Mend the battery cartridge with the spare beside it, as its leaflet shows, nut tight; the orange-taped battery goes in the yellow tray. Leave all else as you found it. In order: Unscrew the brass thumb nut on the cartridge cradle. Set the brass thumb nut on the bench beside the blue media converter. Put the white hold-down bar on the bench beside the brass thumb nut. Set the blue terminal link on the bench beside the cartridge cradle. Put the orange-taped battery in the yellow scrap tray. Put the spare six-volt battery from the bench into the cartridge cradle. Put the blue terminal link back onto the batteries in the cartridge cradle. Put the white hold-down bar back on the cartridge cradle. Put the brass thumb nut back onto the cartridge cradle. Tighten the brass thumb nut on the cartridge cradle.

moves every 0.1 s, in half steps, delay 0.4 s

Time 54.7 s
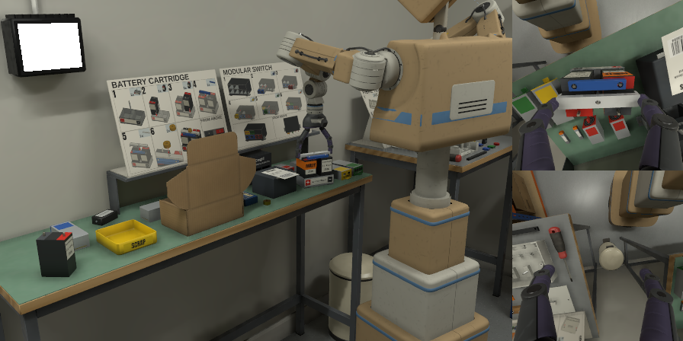C517 R674609770500600500415500448126t500426646i500574647e714505750 L550622713500600500407500462117t500568647i500434647e529527670

hold
L494480487500498500500
L487466475500496500500
L473472451500492500500
L459488429500486500500
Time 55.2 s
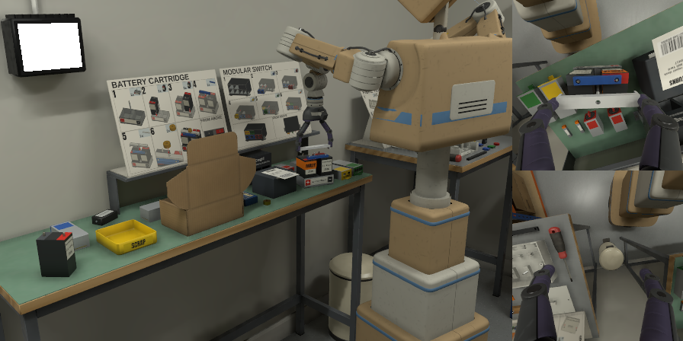C517 R674609770500600500415500448126t500426646i500574647e714505750 L550617713500600500407500462117t500568647i500434647e529523669

L448496415500482500500
L445496409498482501500e447496425
L444498405498482501500e453496419
L445498407499482498500
L445498407499482498500
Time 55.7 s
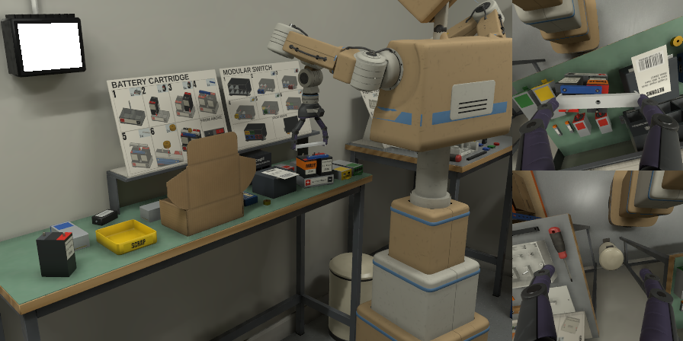C517 R674609769500600500415500448126t500426646i500574647e714505750 L543612702500600501411500455117t500568647i500434647e521520660

L445498407498480501500
L445500407498480501500
L449506412498482501500
L457530426498486501500
L469554446498490501500
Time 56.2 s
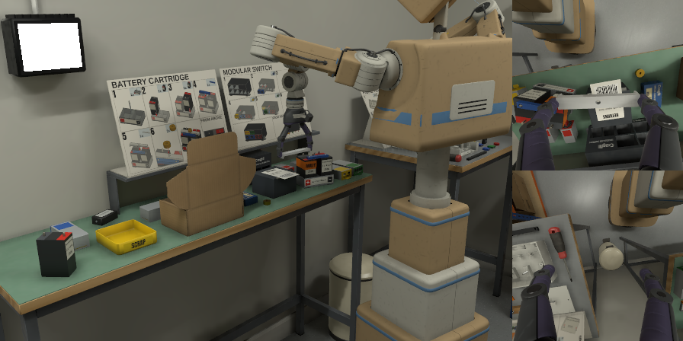C517 R674609769500600500415500448126t500426646i500574647e714505750 L529612677500600501420501440117t500568647i500434647e508521635

L484578470498494501500
L495594489
Re497502502 L501598497e495556522
Re497502502 L502592499e498558520
L503574498
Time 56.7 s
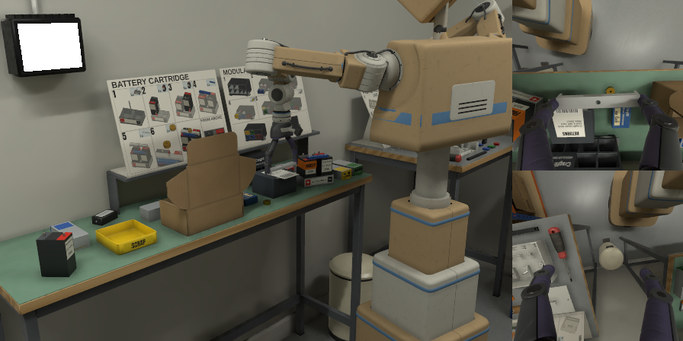C517 R674609769500600500415500448126t500426646i500574647e714505750 L517621658500600500429500430117t500568647i500434647e503529611

L503548501
L503532501
L503520501
L503508501
L502500499
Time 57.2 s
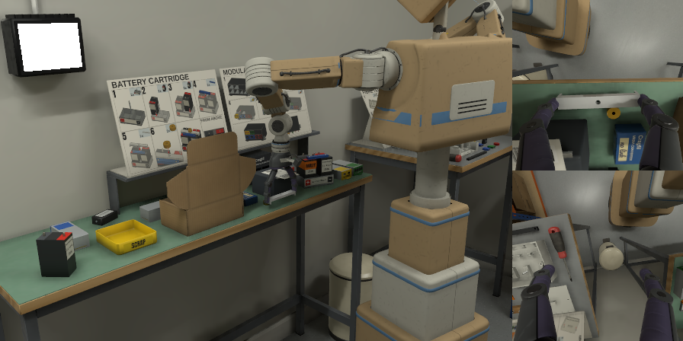C517 R674609769500600500415500448126t500426646i500574647e714506750 L517645657500600499429499430117t500568647i500434647e502542616

hold
hold
L502498499500498500500t500480503i500530503
Lt500499500i500500501
Lt500502500i500498500
